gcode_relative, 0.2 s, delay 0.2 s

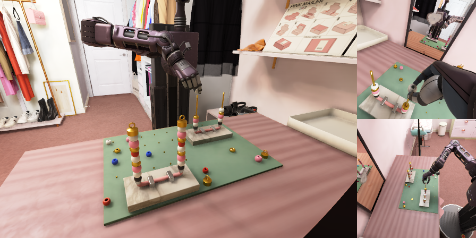R 463 -121 213, 1 42 -91, 100 -1 0, 8, tips 13 26 105, 13 55 105, 6 37 56, -8 35 50, -18 34 45. Base. Camera 992 -435 370, -83 38 -41, 41 91 1

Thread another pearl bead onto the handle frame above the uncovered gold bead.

G91 G1 X-0.7 Y0.0 Z-18.5 A0.0 B0.0 C0.0 S0.0
